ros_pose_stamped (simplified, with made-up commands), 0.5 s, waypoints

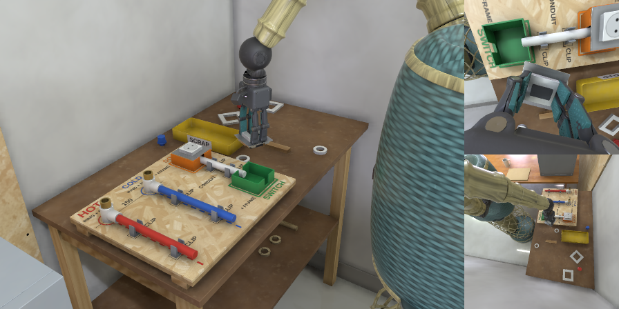R 606 -186 141, 3 1 -100, 89 -45 2, 49. Base. Camera 10 809 739, 48 -72 -50, -84 -54 -3
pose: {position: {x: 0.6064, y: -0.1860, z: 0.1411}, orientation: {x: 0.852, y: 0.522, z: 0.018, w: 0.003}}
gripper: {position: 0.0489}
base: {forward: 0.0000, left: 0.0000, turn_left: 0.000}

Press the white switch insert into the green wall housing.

pose: {position: {x: 0.5637, y: -0.1074, z: 0.1340}, orientation: {x: 0.744, y: 0.668, z: 0.024, w: 0.003}}
gripper: {position: 0.0393}
